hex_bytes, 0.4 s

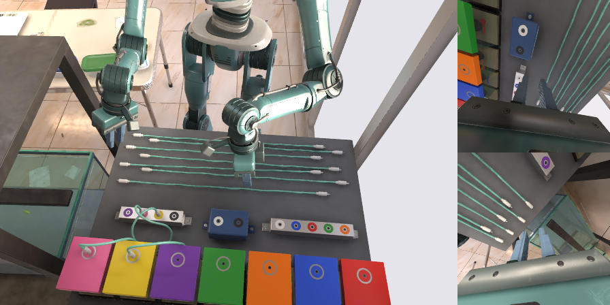R -324 712 490, -29 94 -17, -57 -31 -76, 22. L 43 704 367, 11 98 -17, 6 17 98, 22. Base. Camera 881, -1 85 53, 100 1 0

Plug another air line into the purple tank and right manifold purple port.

8237F18547FA7D877BCC17868238617DF7AD813CBF8017F9804
